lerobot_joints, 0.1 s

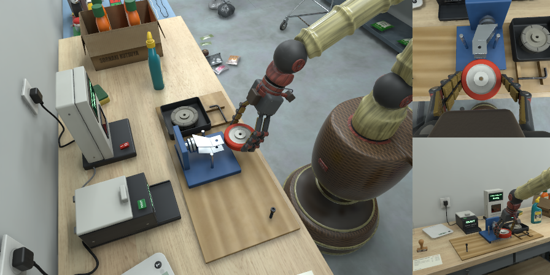R joints 0 -9 30 97 0 37 1, 618 0 85, 42 0 -91, -1 -100 0, 98. Torso joints 48. Camera 890 508 754, -19 -61 -77, -94 33 -3
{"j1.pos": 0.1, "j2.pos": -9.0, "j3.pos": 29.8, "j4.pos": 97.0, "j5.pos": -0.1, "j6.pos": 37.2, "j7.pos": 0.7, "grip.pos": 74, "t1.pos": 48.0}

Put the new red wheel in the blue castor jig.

{"j1.pos": 0.0, "j2.pos": -8.0, "j3.pos": 29.6, "j4.pos": 96.0, "j5.pos": -0.1, "j6.pos": 37.4, "j7.pos": 0.7, "grip.pos": 67, "t1.pos": 48.0}
